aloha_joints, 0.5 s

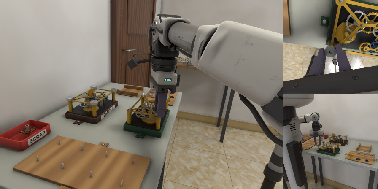R joints -78 98 70 137 70 97 95, 546 41 83, 0 0 -100, 40 -92 0, 24. Torso joints 525. Base. Camera 470 513 294, 25 -91 -33, -96 -29 6
[-1.353, 1.714, 1.224, 2.386, 1.219, 1.700, 1.653, 0.22, 0.525, 0.000, 0.000, 0.000]

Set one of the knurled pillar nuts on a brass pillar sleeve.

[-1.339, 1.674, 1.208, 2.386, 1.230, 1.741, 2.570, 0.35, 0.525, 0.000, 0.000, 0.000]
